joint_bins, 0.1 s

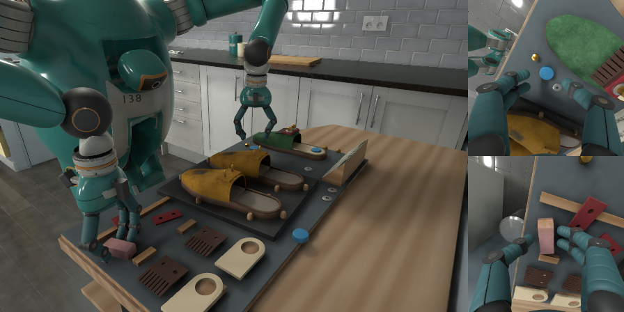R joints 83 78 -94 120 -99 62 135, 375 -282 834, 1 0 -100, -30 96 0, 35, tips 0 -27 145, 12 26 146, -12 26 146. L joints 106 73 -116 130 -96 55 107, 337 232 867, -1 -1 -100, 86 51 -1, 50, tips 0 34 145, 12 -33 146, -12 -33 146. Torso joints 476. Base. Camera 778 -489 1192, -53 73 -43, 81 58 0

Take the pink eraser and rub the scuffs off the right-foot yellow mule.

128 128 128 128 128 128 128 29 128 131 128 128 125 128 128 125 128 128 128 128 128 128 128 128 101 128 128 128 128 128 128 128 128 128 128 128 128 128
